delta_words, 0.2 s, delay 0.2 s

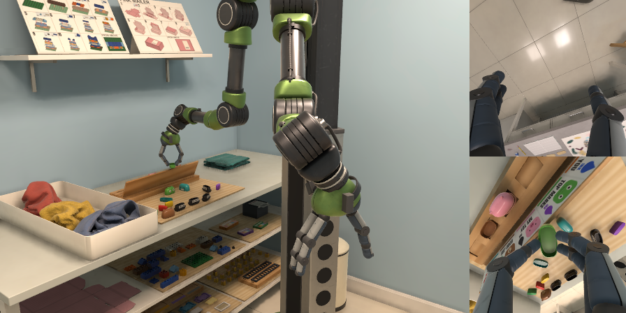R -301 488 1950, 2 100 0, 98 -2 19, 24, tips 0 -20 145, 12 21 147, -12 21 146. L 176 361 716, 0 100 0, 94 0 34, 126, tips 0 75 145, 12 -74 147, -12 -74 147. Base. Camera 632, 0 23 97, 100 1 0

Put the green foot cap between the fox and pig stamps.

R left 41 down 31 away 83 cw 36 close 14t500507497i500494498m500494498 L right 0 tipaway 0 B500500500
